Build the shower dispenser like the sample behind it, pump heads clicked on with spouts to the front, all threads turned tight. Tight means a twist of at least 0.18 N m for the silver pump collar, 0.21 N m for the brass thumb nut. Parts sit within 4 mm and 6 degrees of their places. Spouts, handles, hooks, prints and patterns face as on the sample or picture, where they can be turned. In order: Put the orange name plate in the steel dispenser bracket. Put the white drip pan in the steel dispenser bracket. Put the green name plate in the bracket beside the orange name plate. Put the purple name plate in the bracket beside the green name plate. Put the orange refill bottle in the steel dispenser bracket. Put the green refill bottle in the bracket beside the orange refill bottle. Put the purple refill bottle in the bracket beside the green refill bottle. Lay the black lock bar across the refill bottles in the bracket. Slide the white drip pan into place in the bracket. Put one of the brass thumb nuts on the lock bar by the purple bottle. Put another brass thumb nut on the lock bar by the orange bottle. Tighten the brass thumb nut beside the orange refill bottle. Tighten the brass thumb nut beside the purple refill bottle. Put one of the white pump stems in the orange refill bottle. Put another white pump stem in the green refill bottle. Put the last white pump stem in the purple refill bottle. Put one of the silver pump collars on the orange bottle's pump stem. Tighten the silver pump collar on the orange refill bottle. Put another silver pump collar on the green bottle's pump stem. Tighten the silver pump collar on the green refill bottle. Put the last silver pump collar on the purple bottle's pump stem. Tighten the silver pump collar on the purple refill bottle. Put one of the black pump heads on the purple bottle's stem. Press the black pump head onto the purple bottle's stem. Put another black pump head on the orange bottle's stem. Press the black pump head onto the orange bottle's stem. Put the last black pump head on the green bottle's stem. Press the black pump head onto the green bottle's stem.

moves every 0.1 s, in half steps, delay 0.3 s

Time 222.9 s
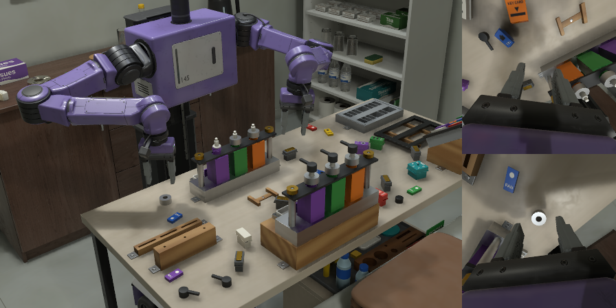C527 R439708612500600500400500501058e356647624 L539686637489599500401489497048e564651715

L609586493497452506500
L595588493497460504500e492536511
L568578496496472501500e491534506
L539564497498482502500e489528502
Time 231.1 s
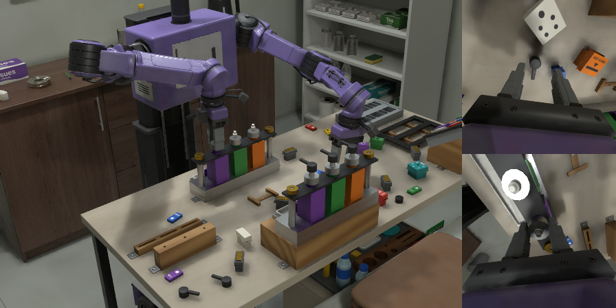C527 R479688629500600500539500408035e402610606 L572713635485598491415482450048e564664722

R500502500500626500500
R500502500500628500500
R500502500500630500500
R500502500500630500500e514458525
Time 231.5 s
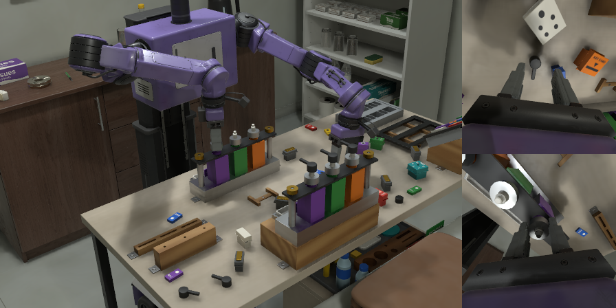C527 R480689629500600500499500400035e403607608 L572713635485598491415482450048e564664722

R500502500500630500500
R500502500500630500500
R500502500500630500500
R500502500500630500500e524452539
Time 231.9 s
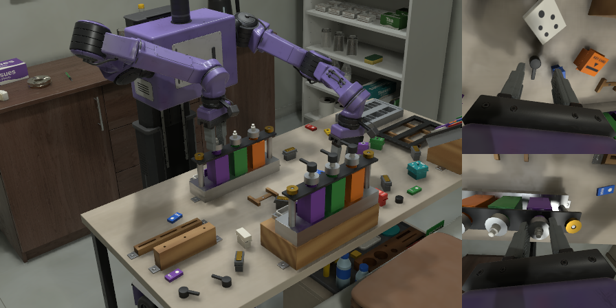C527 R480689629500600500429500430035e405599611 L572713635485598491415482450048e564664722

R500502500500630500500
R500502500500630500500
R500502500500630500500
R500502500500630502500e535454555
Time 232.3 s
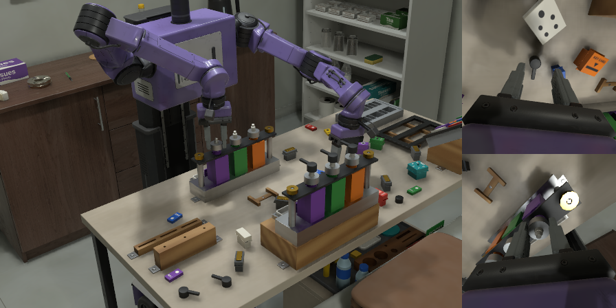C527 R480689629500600500400500501035e408591618 L572713635485598491415482450048e564664722

R500502500500630502500
R500502498500630502500
R500502498500630500500
R500502500500630500500
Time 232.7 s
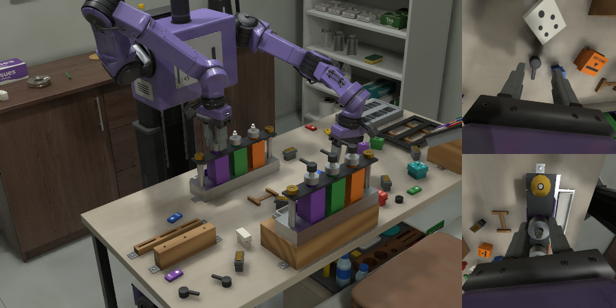C527 R480689629500600500431500572035e414582627 L572713635485598491415482450048e564664722

R500502500500628500500
R500502500500628502500e541478564
R500502500500628502500
R500502500500630502500
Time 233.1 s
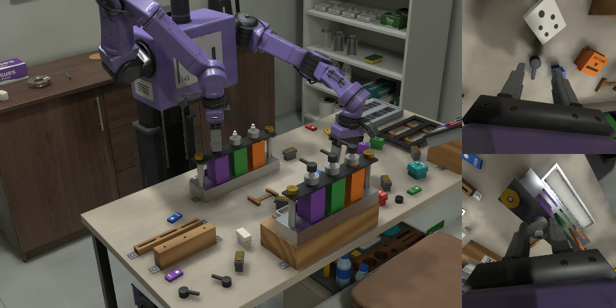C527 R480689629500600500503500600035e420575638 L572713635485598491415482450048e564664722

R500502500500630500500
R500502500500630500500
R500502500500628500500
R500502500500628500500
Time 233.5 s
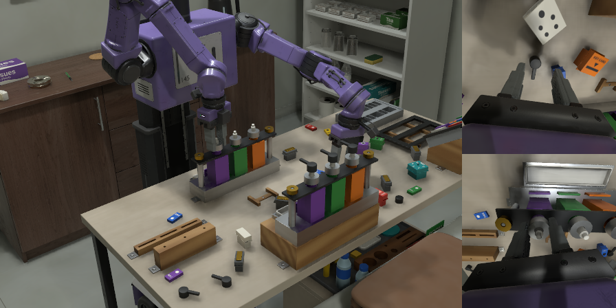C527 R480689629500600500572500569035e428572649 L572713635485598491415482450048e564664722

R500502500500622500500e526502537
R500502500500586500500
hold
R500500500500512500500
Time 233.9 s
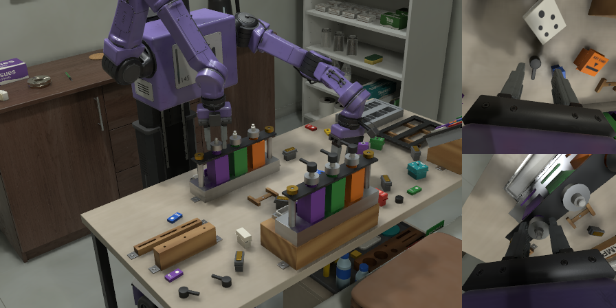C527 R480689629500600500600500497035e435571660 L572713635485598491415482450048e564664722

hold
hold
R500502500500454500512
R500502500500410500500e472498452
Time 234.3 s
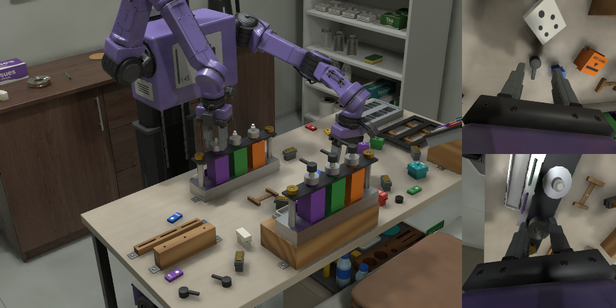C527 R480689629500600500592500460035e436571663 L572713635485598491415482450048e564664722

R500500500500376500500
R498500498500368500500
R498500500500366500500
R500500500500368500500
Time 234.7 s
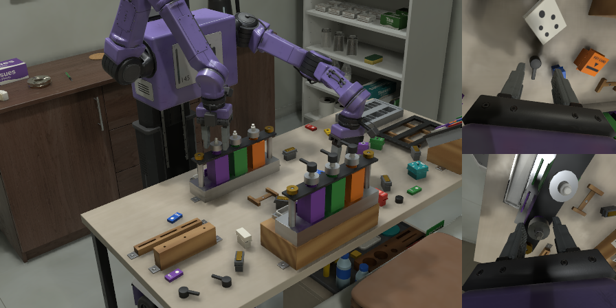C527 R480690629500600500598500481047e435571660 L572713635485598491415482450048e564664722

R500500500500368500500
R500500500500368500500
R500500500500368500500e456526427
R500500500500368500500
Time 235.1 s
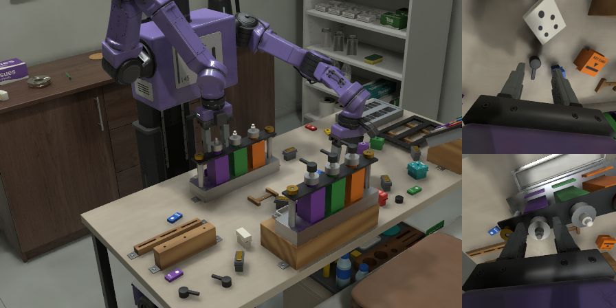C527 R479690629500600500582500558047e428572649 L572713635485598491415482450048e564664722

R500500500500368500500
R500500500500368500500
R500500500500368500500
R500500500500368500500
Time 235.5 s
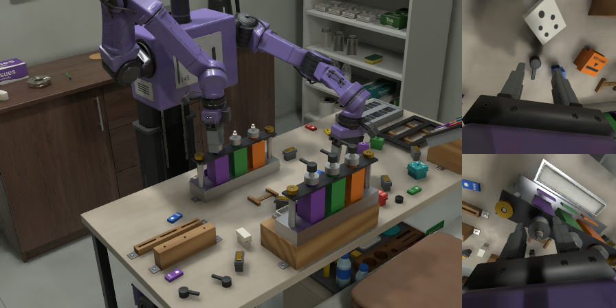C527 R480690629500600500515500599047e420576637 L572713635485598491415482450048e564664722

R500500500500368500500e464552439
R500500500500368500500
R500500500500368500500
R500500500500368500500
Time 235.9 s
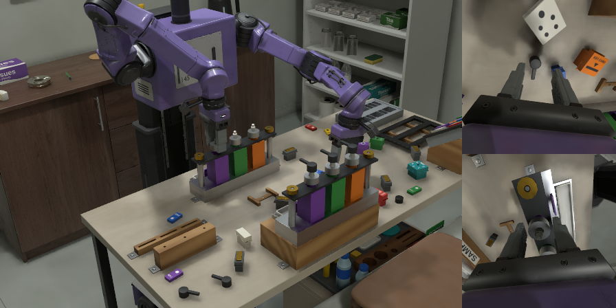C527 R480690629500600500438500579047e414583626 L572713635485598491415482450048e564664722

R500500500500366500500e475554459
R500500500500366500500
R500500500500368498500
R500500500500368500500
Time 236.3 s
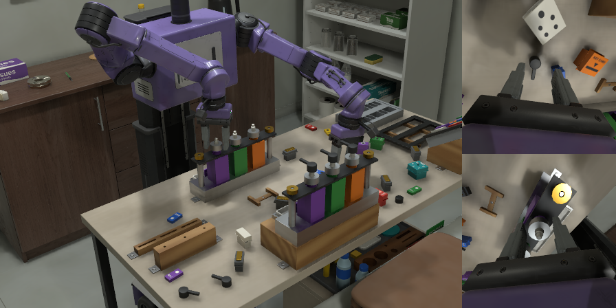C527 R480690629500600500401500510047e408592616 L572713635485598491415482450048e564664722

R500500500500368500500e485548473
R500500500500366500500
R500500500502368500500
R500500500500374500500
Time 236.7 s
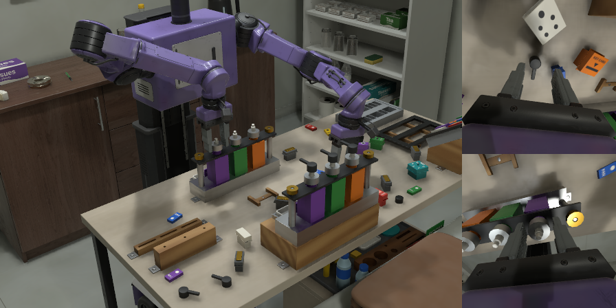C527 R480690628500600500424500435047e405601611 L572713635485598491415482450048e564664722

R500500502500412500500
hold
hold
R500500500500498500500
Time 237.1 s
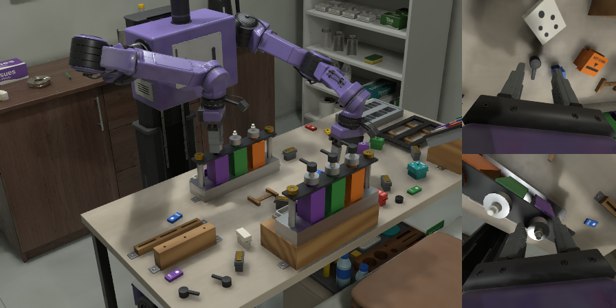C527 R480690628500600500494500400047e403608607 L572713635485598491415482450048e564664722

hold
hold
R500500500500544500460e502494502
R500500500500590500460
R500500500500624500460
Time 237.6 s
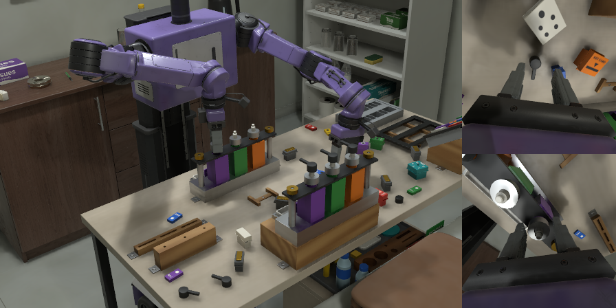C527 R480690629500600500514500401047e403610606 L572713635485598491415482450048e564664722

R500500500500630500490
R500500500500632500490e511458520
R500500500500632500490
R500500500500632500500
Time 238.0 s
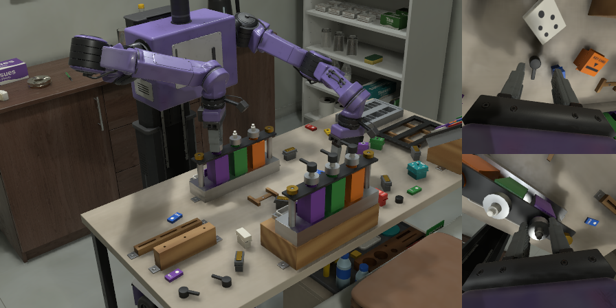C527 R480690629500600500473500404035e403607607 L572713635485598491415482450048e564664722

R500500500500632500500
R500500500500632500500e516454533
R500500500500632500500
R500500500498632500500
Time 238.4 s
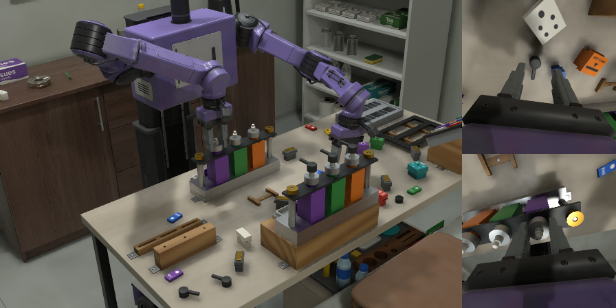C527 R479690629499600500412500453035e406599612 L572713635485598491415482450048e564664722

R500500500498632500500e526450545
R500500500498632500500
R500500500500630500500
R500500498500630500500
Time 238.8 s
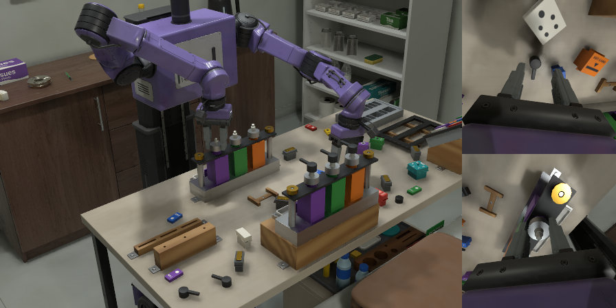C527 R479690629500600501405499530035e409590618 L572713635485598491415482450048e564664722

R500500498498632500500
R500500500498632502500e541460564
R500500500498632502500
R500500500500630500500
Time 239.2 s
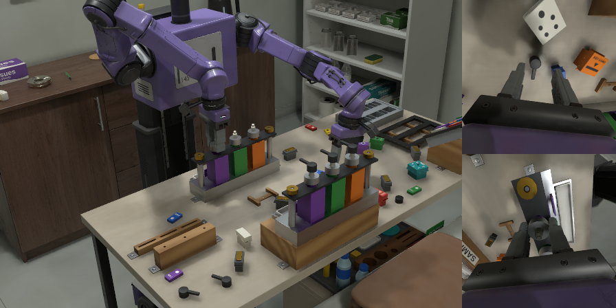C527 R479690629500600501455499589035e415582627 L572713635485598491415482450048e564664722

R500500498500630500500
R500500498498632500500
R500500500498632502500
R500500500498632502500
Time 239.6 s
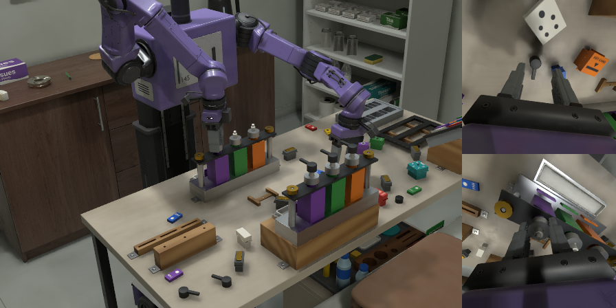C527 R480690629500600501533499594035e422575638 L572713635485598491415482450048e564664722

R498500500500630502500
R498500500500630500500e536496557
R498500500500624500500
R498500500500586502500
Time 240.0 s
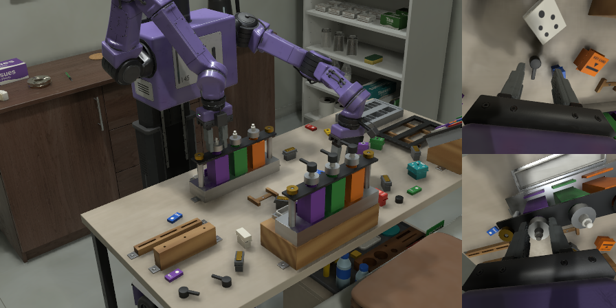C527 R480690629500600500591500542035e429572651 L572713635485598491415482450048e564664722

R500500500500544502500
hold
hold
hold
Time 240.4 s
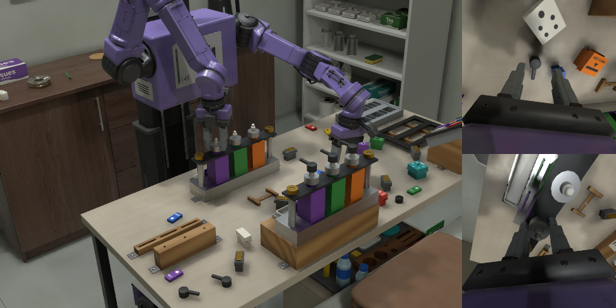C527 R480690629500600500596500471035e435571660 L572713635485598491415482450048e564664722

R498500500500454500512
R498500500500410500500
R498500500500378500500
R498500500500370500500
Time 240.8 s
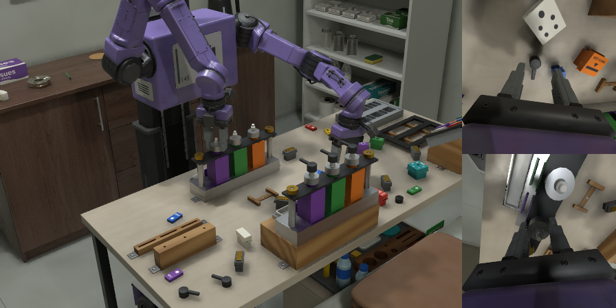C527 R480690629500600500594500465035e436571661 L572713635485598491415482450048e564664722

R500500500500368500500e459508434
R500500500500368500500
R502500500500370500500
R500500500500370500500
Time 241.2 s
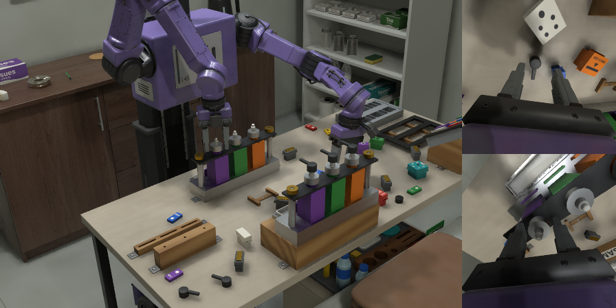C527 R479690628500600500597500526047e431571653 L572713635485598491415482450048e564664722

R500500500500370500500
R500500500500368500500e457534431
R500500500500370500500
R500500500500370500500
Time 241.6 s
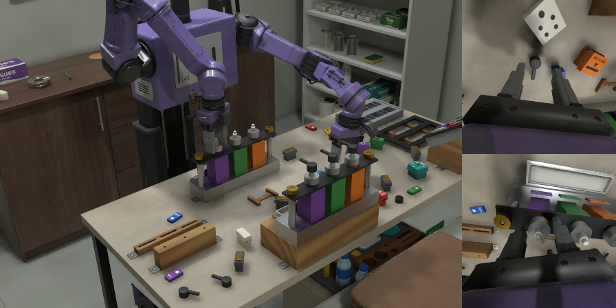C527 R480690629500600500549500587047e424574641 L572713635485598491415482450048e564664722

R500500500500370500500
R500500500500368500500e462548438
R500500500500368500500
R500500500500370500500
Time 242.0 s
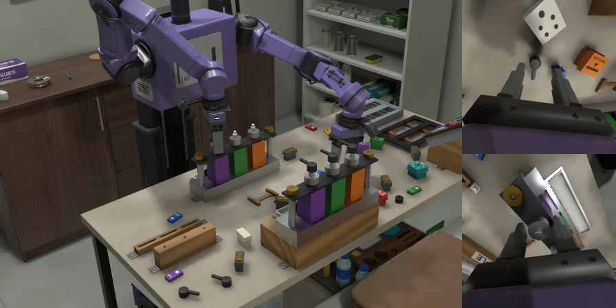C527 R480690629500600500471500596047e416580630 L572713635485598491415482450048e564664722

R500500500500370500500
R500500500500370498500e474554455
R500500500500368498500
R500500500500368500500
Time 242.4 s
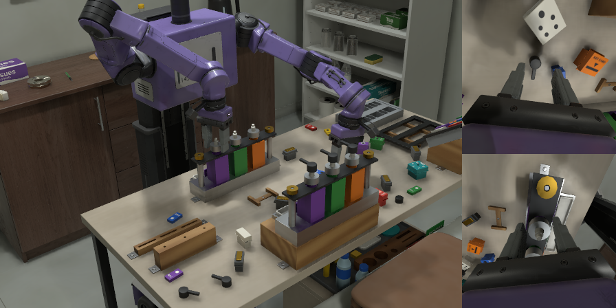C527 R479690629500600500411500546047e411589620 L572713635485598491415482450048e564664722

R500500500500368500500e483550469
R500500500500370500500
R500500502500370500500
R500500500500370500500e488546477
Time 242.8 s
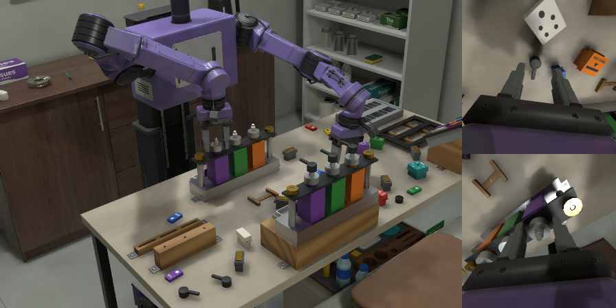C527 R480690628500600500405500468047e406597612 L572713635485598491415482450048e564664722

R500500502500368500500
R500500500500376500500
R500500500500412500500
hold
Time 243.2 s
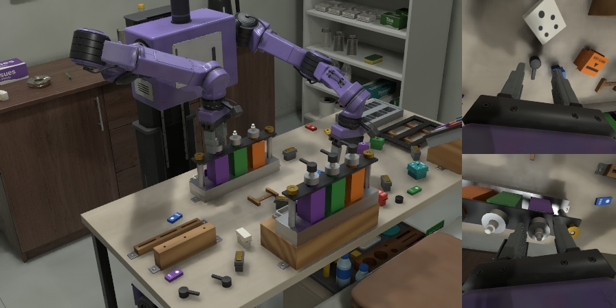C527 R480690629500600500456500410047e404605608 L572713635485598491415482450048e564664722

hold
hold
R500500500500500500500
hold
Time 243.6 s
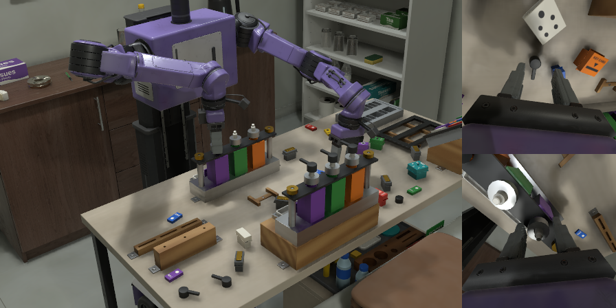C527 R480690628500600500513500401047e403610606 L572713635485598491415482450048e564664722

hold
R500500502500544500460
R500500502500588500460e505478509
R500500500500622500461
R500500500500630500500
R500500500500632500500
